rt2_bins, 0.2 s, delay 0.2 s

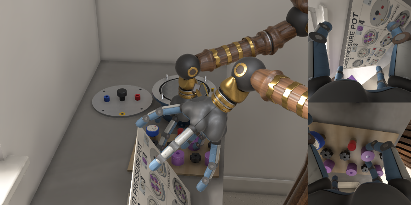R 404 -233 43, 0 0 -100, -53 85 0, 162, tips 0 -142 158, 40 -1 179, -1 40 180, -141 0 160. L 556 150 291, 64 -9 -76, -54 -76 -36, 195, tips 0 110 179, 110 0 179, 0 -110 179, -110 0 179. Base. Camera 812 1158 1078, -18 -83 -52, -98 22 -2

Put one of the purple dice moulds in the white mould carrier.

0 129 122 151 128 128 126 62 128 128 128 128 128 128 128 128 128 128 128 128 128 128 128 128 128 128 0 128 128 128 128 128 128 128 128 128 128 128 128 128 128 128
